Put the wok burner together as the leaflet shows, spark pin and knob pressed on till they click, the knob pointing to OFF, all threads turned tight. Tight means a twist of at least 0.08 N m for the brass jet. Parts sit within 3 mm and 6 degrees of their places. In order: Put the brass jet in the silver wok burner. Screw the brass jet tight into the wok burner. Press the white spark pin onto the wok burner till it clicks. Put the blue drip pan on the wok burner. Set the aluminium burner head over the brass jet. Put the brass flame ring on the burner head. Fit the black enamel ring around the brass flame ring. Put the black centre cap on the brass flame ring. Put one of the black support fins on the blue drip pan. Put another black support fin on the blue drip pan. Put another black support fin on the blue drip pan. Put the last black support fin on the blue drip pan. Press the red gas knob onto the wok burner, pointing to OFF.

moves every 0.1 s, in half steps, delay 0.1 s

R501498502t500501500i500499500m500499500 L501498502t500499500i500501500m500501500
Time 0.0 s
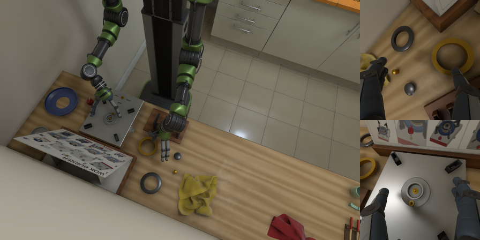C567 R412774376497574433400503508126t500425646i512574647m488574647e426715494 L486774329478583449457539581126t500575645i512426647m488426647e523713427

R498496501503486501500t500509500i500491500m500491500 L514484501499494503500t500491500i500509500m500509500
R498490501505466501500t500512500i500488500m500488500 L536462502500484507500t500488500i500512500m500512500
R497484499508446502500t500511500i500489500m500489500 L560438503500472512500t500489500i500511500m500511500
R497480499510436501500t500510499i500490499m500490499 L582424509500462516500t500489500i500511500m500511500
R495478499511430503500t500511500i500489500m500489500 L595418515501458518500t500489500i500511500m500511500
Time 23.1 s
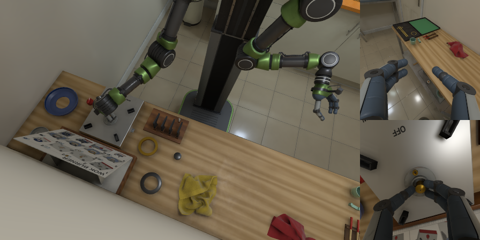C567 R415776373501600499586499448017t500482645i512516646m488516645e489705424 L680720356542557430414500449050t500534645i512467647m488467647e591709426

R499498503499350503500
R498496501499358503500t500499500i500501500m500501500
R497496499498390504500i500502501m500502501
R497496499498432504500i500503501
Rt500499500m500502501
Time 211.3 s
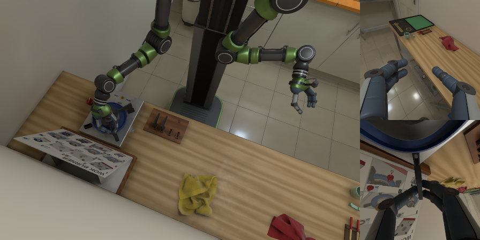C567 R427759347533571438590495543003t500490645i512509647m488509646e484714451 L656720364542557430414500449050t500534645i512467647m488467647e568709435

R501514502501500502500
R501514502
R501512502
R501512502
R501512502
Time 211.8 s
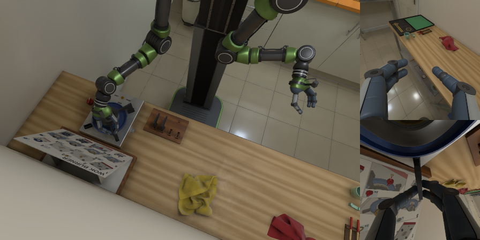C567 R427762347533572439590495543003t500490645i512509647m488509646e484714451 L656720364542557430414500449050t500534645i512467647m488467647e568709435

R502512503
R502510503
R502510503
R501508502
R501508502
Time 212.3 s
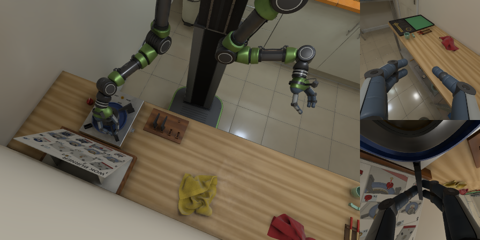C567 R427765347533572439590495543003t500490645i512509647m488509646e484714451 L656720364542557430414500449050t500534645i512467647m488467647e568709435

hold
hold
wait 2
R501498502
hold
hold
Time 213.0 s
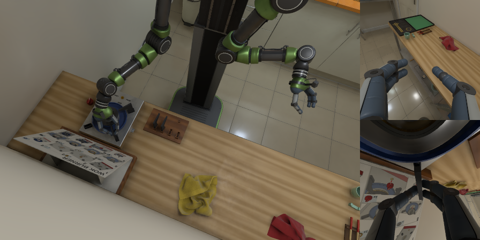C567 R427765347533572439590495542002t500490645i512509647m488509646e484714450 L656721364542557430414500449050t500534645i512467647m488467647e568709435

hold
R501498502
hold
hold
hold
R501498502
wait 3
Rt500512495i500486494
R501502502t500505498i500494497m500494498
R503504501t500499500i500501500m500501500
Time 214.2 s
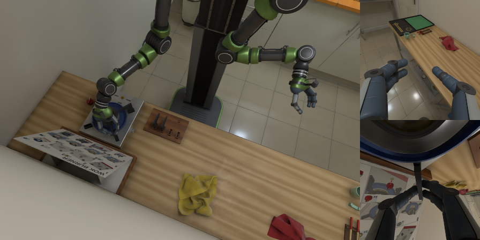C567 R427765347533572439590495542003t500490645i512509647m488509646e484714450 L656720364542557430414500449050t500534645i512467647m488467647e568709435

R503506501t500498500i500502500m500502500
Rt500497500i500503500m500503500
Rt500497500i500504500m500504500
Rt500495500i500506500m500505500
hold
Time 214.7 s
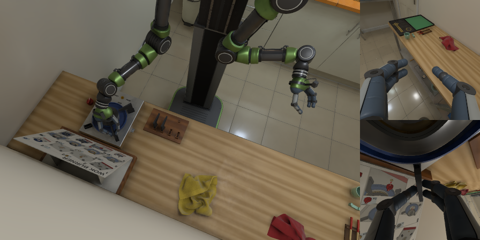C567 R427766347533572439590495542009t500486645i512512647m488512646e484714450 L656720364542557430414500449050t500534645i512467647m488467647e568709435

Rm500503500
hold
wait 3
R501498502
R501496502
R496476512
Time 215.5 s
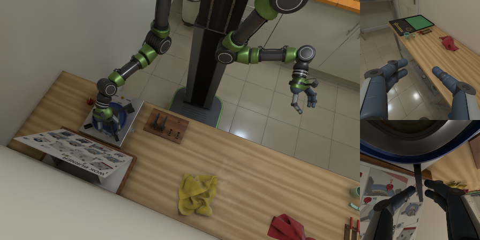C567 R427766347533572439590495542018t500482645i512517647m488517646e484714450 L656720364542557430414500449050t500534645i512467647m488467647e568709435

R489448525
R492436530503510501500
R501444529505522501500
R516464523512540504500
R527478518516554504500
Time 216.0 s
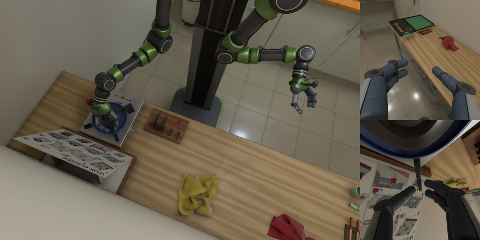C567 R426758350530573438592495539018t500482645i512517647m488517646e486714453 L656720364542557430414500449050t500534645i512467647m488467647e568709435

R538488517521568504500
R543492516524578504500
R544492515525586503500
R542494515526590501500
R540492513525590499500
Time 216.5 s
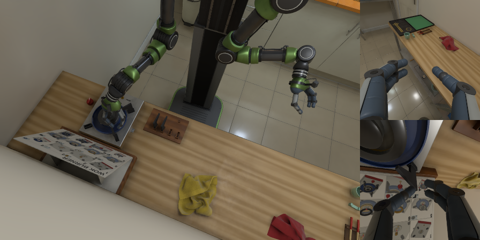C567 R432756354503582443600494495018t500482645i512517647m488517646e493715458 L656720364542557430414500449050t500534645i512467647m488467647e568709435

R540496513525590494500
R543498514524590490500
R545500513522590487500
R549502515510588482500
R555506518492582479500
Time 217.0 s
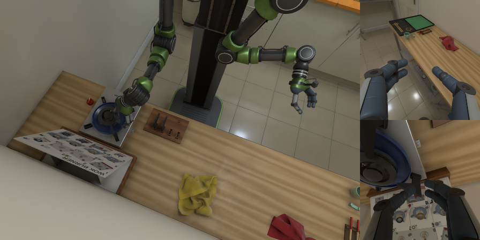C567 R440756357477590464579495438018t500482645i512517647m488517646e491714448 L656721364542557430414500449050t500534645i512467647m488467647e568709435

R556508523472576477500
R554508524456570473500
R547506523451568469500
R541506522450568463500
R535506516455570460500
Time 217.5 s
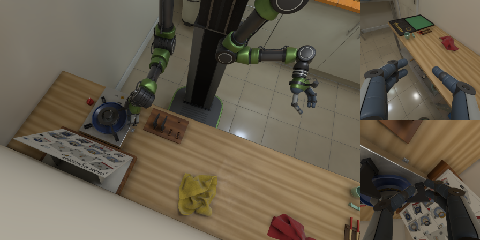C567 R450757360473588462536472411018t500482645i512517647m488517646e492714449 L656721364542557430414500449050t500534645i512467647m488467647e568709435

R532506514460570456500
R528506511467572452500
R529504513472572449500
R528504511478574448500
R529502513484574447500
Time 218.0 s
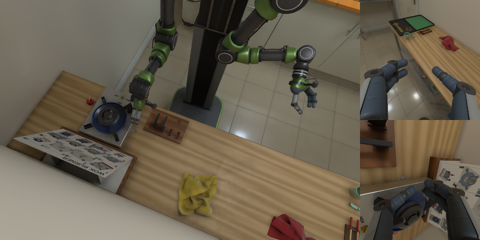C567 R457759362477584450480446418018t500482645i512517647m488517646e493715456 L656721364542557430414500449050t500534645i512467647m488467647e568709435

R529504513490574445500
R528504511495572442500
R532504511503572440500
R535504512510570438500
R540506513518568440500
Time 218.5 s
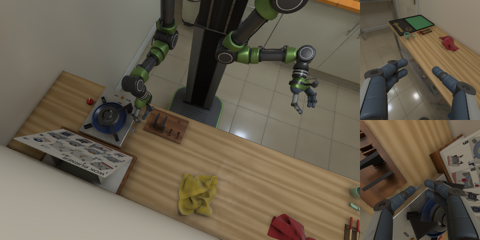C567 R462760364485588455426459446018t500482645i512517647m488517646e493715458 L656720364542557430414500449050t500534645i512467647m488467647e568709435

R546508514526566442500
R550510517520568451500
R551510518508574463500
R550510521494576478500
R547508521485578490500
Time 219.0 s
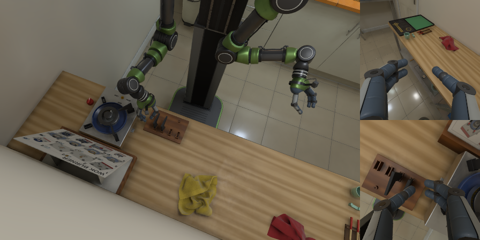C567 R471762367500595469401495486018t500482645i512517647m488517646e493715458 L656721364542557430414500449050t500534645i512467647m488467647e568709435

R539506518480570498500
R532504514482558501500
R522502510485542502500
R513502506489526502500
R507502503494514501500
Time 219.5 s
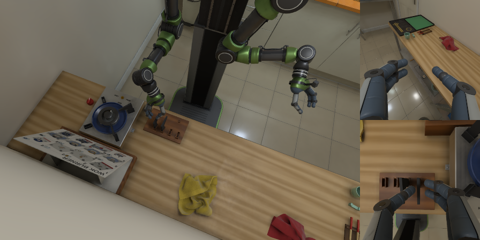C567 R479763370488592462405500531018t500482645i512517647m488517646e500714476 L656720364542557430414500449050t500534645i512467647m488467647e568709435

hold
hold
hold
hold
R500514500500502500500
R501528497
